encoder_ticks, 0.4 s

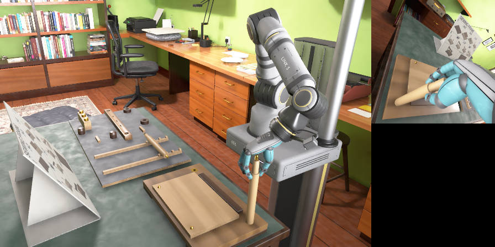R joints -11 23 54 108 -59 75 122, 360 275 186, 1 1 -100, 84 -55 0, 13, tips 7 28 103, 20 53 105, 6 54 104. Torso joints 592. Base. Camera 823 752 620, -44 -80 -42, -88 48 0
1924,2315,2664,3280,1380,2902,3441,13,7,28,103,20,53,105,6,54,104,592,0,0,2048

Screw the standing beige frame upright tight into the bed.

1911,2329,2656,3260,1390,2928,3456,0,21,53,92,17,38,99,5,43,100,592,0,0,2048
